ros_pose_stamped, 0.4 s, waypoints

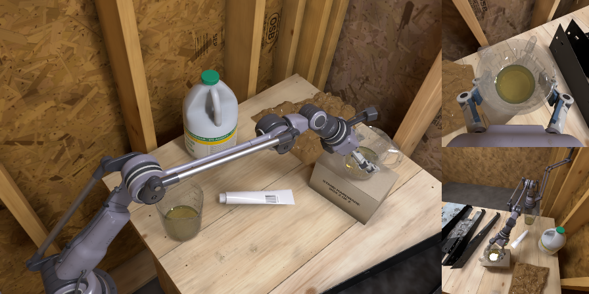R 401 -654 186, 20 -71 -67, -96 -27 0, 91. Camera -277 -360 983, 63 7 -77, 13 -99 1
pose: {position: {x: 0.4012, y: -0.6541, z: 0.1856}, orientation: {x: 0.730, y: -0.552, z: 0.323, w: 0.242}}
gripper: {position: 0.0906}

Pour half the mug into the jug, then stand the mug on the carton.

pose: {position: {x: 0.4012, y: -0.6541, z: 0.1816}, orientation: {x: 0.731, y: -0.554, z: 0.320, w: 0.239}}
gripper: {position: 0.1050}
